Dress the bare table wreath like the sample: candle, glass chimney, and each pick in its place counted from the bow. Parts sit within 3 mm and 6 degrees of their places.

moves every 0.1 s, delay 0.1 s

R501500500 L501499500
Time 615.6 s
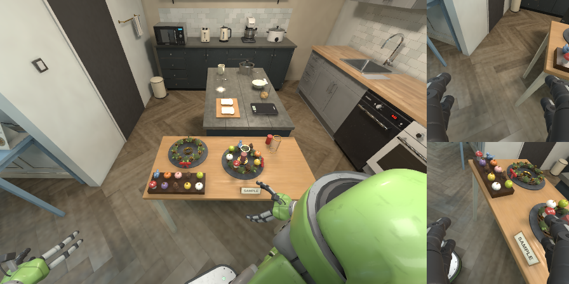C546 R547666320435561546541476588126t518426647i518574647m482574647r482426647e524635248 L359666279475561575594496535126t518574647i518426647m482426647r482574647e448650222 E477546

R505500502500501500500 L500499502
R511500506499503499500 L498498505499500500500
R521500512498506498500 L496497511
R530500518496508497500 L495495516498500499500
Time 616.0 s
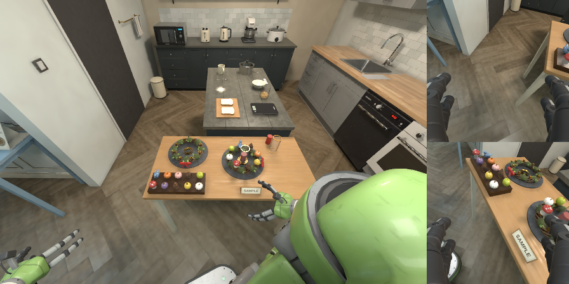C546 R551666323438562548544477587126t518426647i518574647m482574647r482426647e527636250 L358666282475562574594496535126t518574647i518426647m482426647r482574647e446650222 E477546

R540499523496511496500 L495494522498500499500
R549497528495514495500 L495493526497500499500
R555495530495517495500 L496491530497500500500
R558492530495519494500 L498489531497500500500
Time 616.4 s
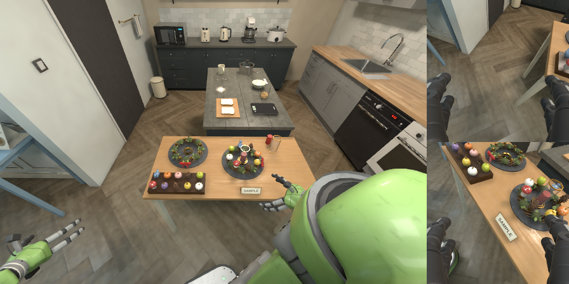C546 R570665334451569554558480579126t518426647i518574647m482574647r482426647e539638258 L356663292476565572594496535126t518574647i518426647m482426647r482574647e440649225 E477546

R550489536495519494500 L500488531498499500500
R537486546495518495500e529503524 L501488530498499500500e493497506
R513486554495515497500 L503489530e490496512
R488487557496511499500 L505488530499500500500e491497513
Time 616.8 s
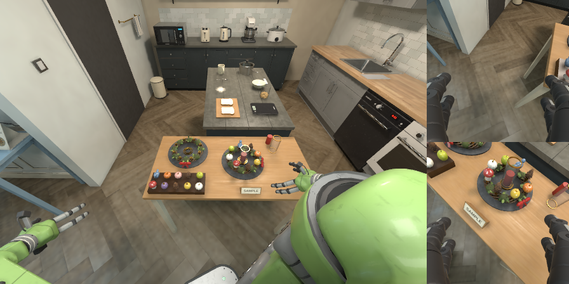C546 R586660352469576557575482564126t518426647i518574647m482574647r482426647e551638268 L356658305475567570593497536126t518574647i518426647m482426647r482574647e434647229 E477546

R467488554497507500500 L507488530499499500500e492497513
R455488548498504501500 L508489529e495496513
R448490542499503502500 L510489528500500501500e496496512
R444491536500502502500 L512488527500500501500e497497513
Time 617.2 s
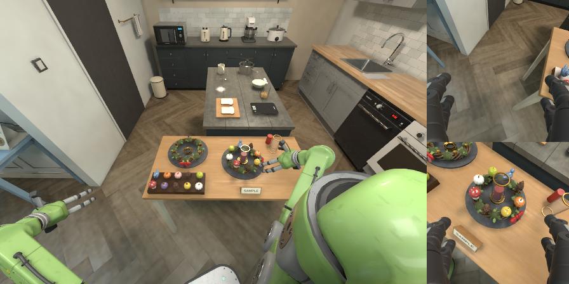C546 R570656373472578556579486559126t518426647i518574647m482574647r482426647e552637276 L360654317474568568593498537126t518574647i518426647m482426647r482574647e432645234 E477546

R441492530500502503500 L514488526500499501500e498497513
R439492526500502504500 L515488526e499497513
R436492522500501505500 L517488525501500501500e501497512
R435492518501501505500 L518489525501500501500e501497511
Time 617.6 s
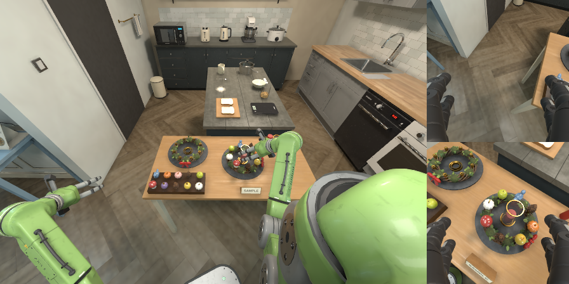C546 R545653385470577556582490557126t518426647i518574647m482574647r482426647e547636281 L366649329473568568593499538126t518574647i518426647m482426647r482574647e431644239 E477546

R434492513501502505500 L519489524e502497510
R433491509501503505500 L520490523501500501500e503497510
R433490506502503506500 L522491522502500501500e505499509
R435490504503504506500 L523492521502500501500e505500509
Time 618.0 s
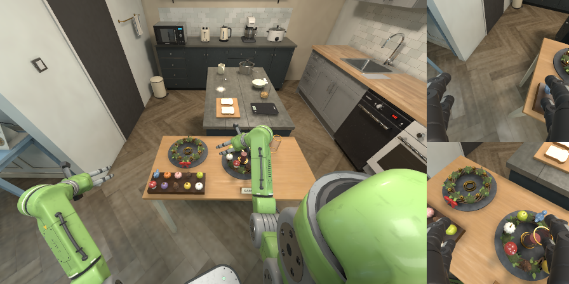C546 R518649390467574558584495553126t518426647i518574647m482574647r482426647e541636284 L374645339471567569592500538126t518574647i518426647m482426647r482574647e433643243 E477546

R445489504505506506500 L521493518502500501500
R457486506506509507500 L518494515
R474487507506509506500 L515496511502500500500
R490489507505508504500 L511497507
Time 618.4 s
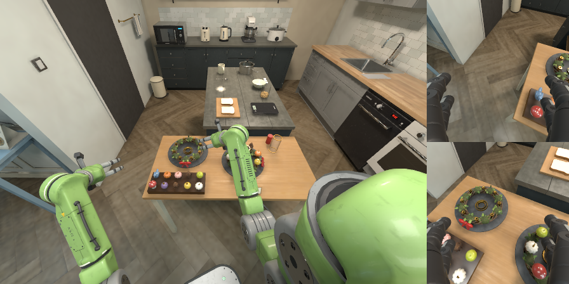C546 R499644393468567567590499543126t518426647i518574647m482574647r482426647e536636284 L382642346471565570592500538126t518574647i518426647m482426647r482574647e435642246 E477546

R500494505504506503500 L507498503
hold
hold
R501499499
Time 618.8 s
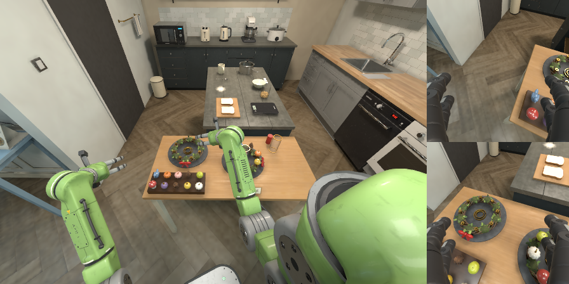C546 R499642395470564571592500538126t518426647i518574647m482574647r482426647e535636283 L384642347471564571592500538126t518574647i518426647m482426647r482574647e435642246 E477546

hold
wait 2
R501500498
L501499498
hold
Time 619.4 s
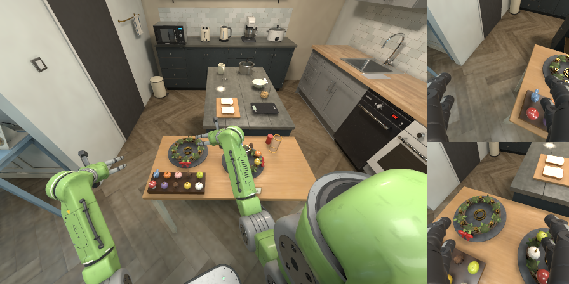C546 R499642395470564571592500538126t518426647i518574647m482574647r482426647e535636283 L384642347471564571592500538126t518574647i518426647m482426647r482574647e436642246 E477546

hold
hold
B503499497
B510498489
B520496478
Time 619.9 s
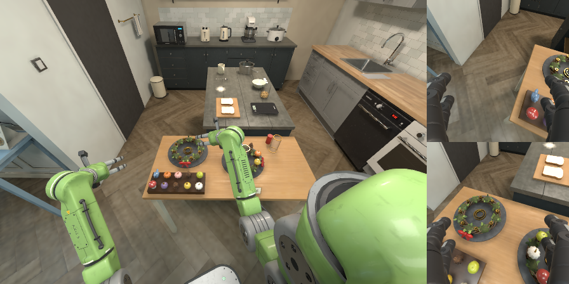C546 R499642395470564571592500538126t518426647i518574647m482574647r482426647e535636285 L384642347471564571592500538126t518574647i518426647m482426647r482574647e436642248 E477546

B530493467
B539490458
R501503505499500500500 B545489451
B549488446
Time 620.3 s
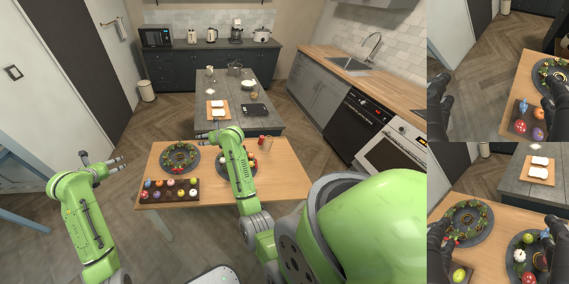C546 R499642396470564571592500538126t518426647i518574647m482574647r482426647e536636287 L384642348471564571592499538126t518574647i518426647m482426647r482574647e436642252 E477546

B551487443
B552486443
B549487446
B545488450
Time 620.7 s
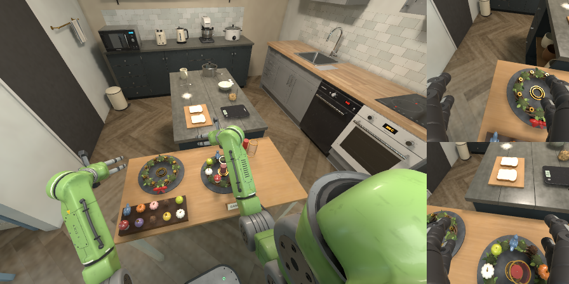C546 R499642395471564571592500538126t518426647i518574647m482574647r482426647e537636285 L384642347471565571592500538126t518574647i518426647m482426647r482574647e436642249 E477546

B538490457
B530493466
B521495476
B511498487
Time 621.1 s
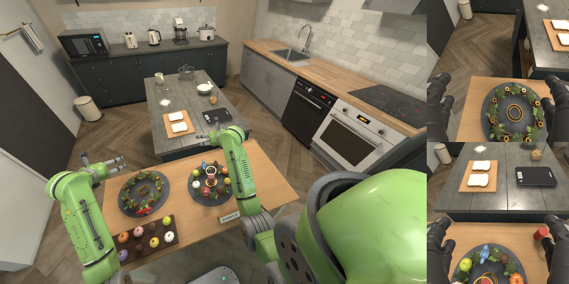C547 R499643394470564570592500538126t518426647i518574647m482574647r482426647e536636281 L384642346471565570592500538126t518574647i518426647m482426647r482574647e436642245 E477546

hold
hold
hold
hold
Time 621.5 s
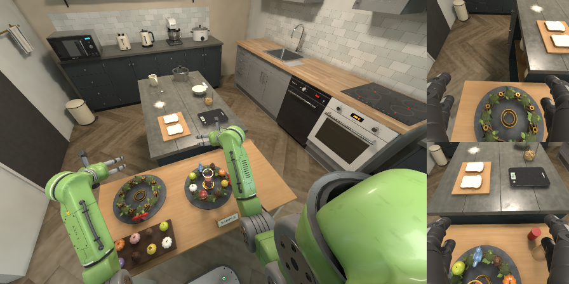C546 R499642395470564571592500538126t518426647i518574647m482574647r482426647e535636283 L384642346471564571592500538126t518574647i518426647m482426647r482574647e436642246 E477546

L500501503
hold
hold
hold
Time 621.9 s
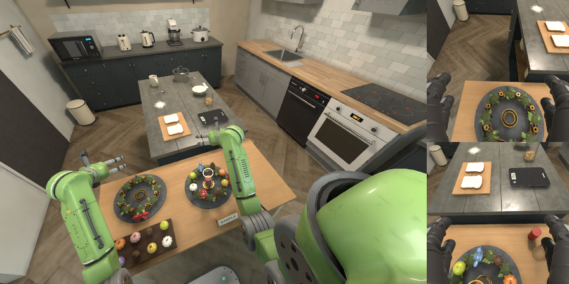C546 R499642395470564571592500538126t518426647i518574647m482574647r482426647e535636283 L384642347471565571592500538126t518574647i518426647m482426647r482574647e436642246 E477546

hold
hold
E503501
E521504
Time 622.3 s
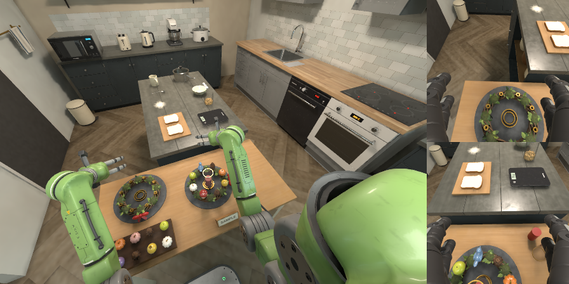C546 R499642395470564571592500538126t518426647i518574647m482574647r482426647e535636284 L384642347471564571592500538126t518574647i518426647m482426647r482574647e436642246 E477546

E551509
E579514
E592516
E582514
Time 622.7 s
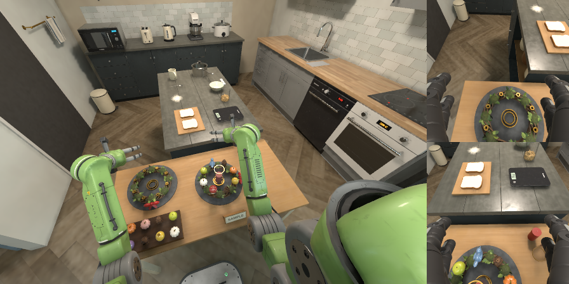C549 R534642392486564575598500518126t518426647i518574647m482574647r482426647e546635275 L411641369486564575598500518126t518574647i518426647m482426647r482574647e440641259 E489548

E554510
hold
hold
hold
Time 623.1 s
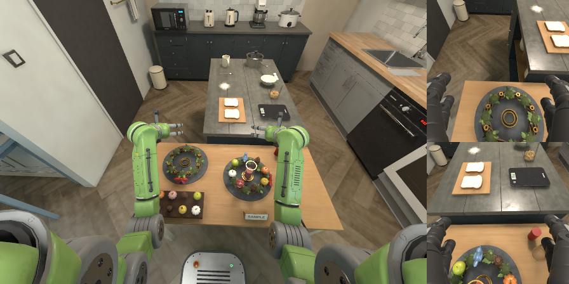C551 R570641380504564577600500495126t518426647i518574647m482574647r482426647e555635264 L445640386504564576600500495126t518574647i518426647m482426647r482574647e449640273 E503550

hold
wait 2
B500500501
B497503510
B491507525
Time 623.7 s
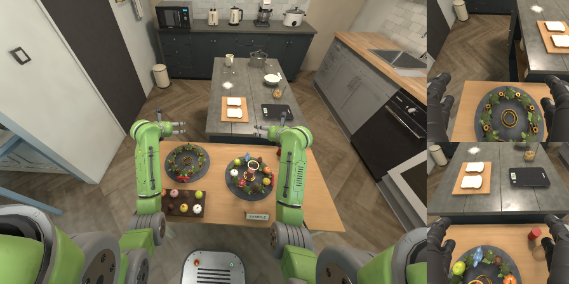C551 R571641380504564577600500495126t518426647i518574647m482574647r482426647e555635264 L446640387504564576600500494126t518574647i518426647m482426647r482574647e449640273 E503550

B485512543
B481515557
B477518566
B475519571
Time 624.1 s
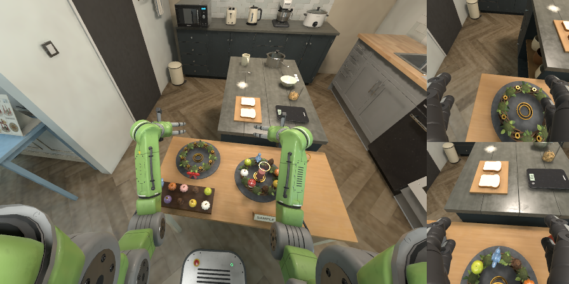C551 R571641379504564577600500495126t518426647i518574647m482574647r482426647e552635263 L446640386504565576600500495126t518574647i518426647m482426647r482574647e446640270 E503550

B475519571
B477517566
B481515556
B486511543
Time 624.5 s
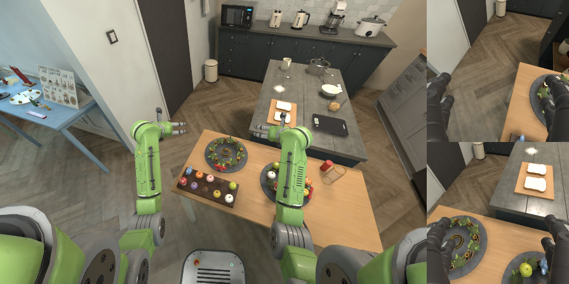C551 R572640380504564577600500494126t518426647i518574647m482574647r482426647e555635264 L447640387505564576600499494126t518574647i518426647m482426647r482574647e449640272 E503550

B491507527
hold
hold
hold
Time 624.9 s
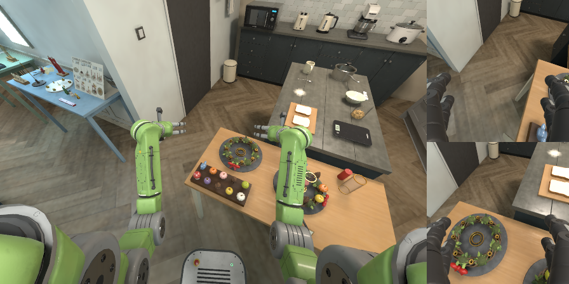C551 R572640381504564577600500494126t518426647i518574647m482574647r482426647e557635265 L447640387505564576600499494126t518574647i518426647m482426647r482574647e451640275 E503550

hold
hold
hold
hold
